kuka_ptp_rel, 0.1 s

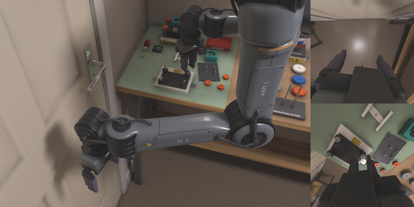R joints -16 6 -21 106 20 -89 31, 314 -163 70, 0 0 -100, -48 -88 0, 27. L joints -10 -6 31 101 -27 -90 -4, 330 380 70, 0 0 -100, 0 -100 0, 94. Torso joints 786. Base. Camera -23 729 852, 33 -61 -72, -88 -47 0

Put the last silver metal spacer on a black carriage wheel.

R: PTP_REL {A1 2.25, A2 -0.79, A3 1.15, A4 -1.28, A5 -0.46, A6 -1.19, A7 -0.85}
